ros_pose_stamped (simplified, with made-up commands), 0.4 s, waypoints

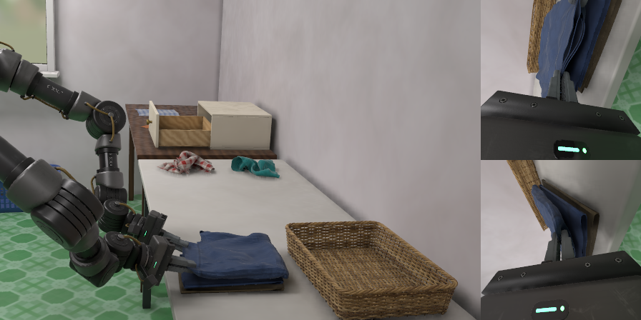R 627 -87 58, 90 28 -33, -35 0 -94, 5. L 624 40 58, 90 -28 -33, -34 0 -94, 5. Base. Camera 458 -1363 666, 21 95 -24, 98 -20 6
right_pose: {position: {x: 0.6273, y: -0.0875, z: 0.0581}, orientation: {x: -0.631, y: 0.519, z: -0.318, w: 0.481}}
right_gripper: {position: 0.0049}
left_pose: {position: {x: 0.6240, y: 0.0399, z: 0.0579}, orientation: {x: -0.518, y: 0.630, z: -0.482, w: 0.320}}
left_gripper: {position: 0.0054}
base: {forward: 0.0000, left: 0.0000, turn_left: 0.000}

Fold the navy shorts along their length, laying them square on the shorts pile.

right_pose: {position: {x: 0.6215, y: -0.0876, z: 0.0543}, orientation: {x: -0.631, y: 0.519, z: -0.319, w: 0.481}}
right_gripper: {position: 0.0044}
left_pose: {position: {x: 0.6182, y: 0.0398, z: 0.0541}, orientation: {x: -0.518, y: 0.630, z: -0.483, w: 0.320}}
left_gripper: {position: 0.0049}
base: {forward: 0.0001, left: 0.0000, turn_left: 0.000}
